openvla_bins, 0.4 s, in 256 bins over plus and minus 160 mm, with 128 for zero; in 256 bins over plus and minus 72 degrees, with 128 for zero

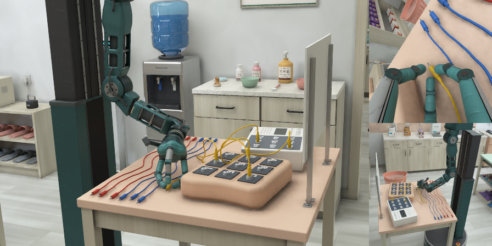R -46 182 1476, -7 83 -55, 11 55 83, 20, tips 0 -19 152, 15 9 152, -16 9 152. Base. Camera 552, -4 -97 -24

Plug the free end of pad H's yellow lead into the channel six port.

127 131 129 124 129 129 31 128 130 128 126 127 128 130 127 128 128 128 128
